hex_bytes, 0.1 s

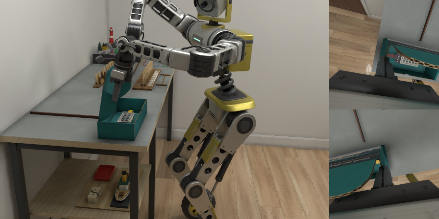R -147 450 1556, -10 99 1, 11 0 99, 2. L -175 451 1283, -23 97 2, 12 1 99, 2. Base. Camera 1405, 1 36 93, 100 -3 0

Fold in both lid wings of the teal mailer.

79B7F08378198F7863FFF79B80C82D7F88F07A0FFB800800800
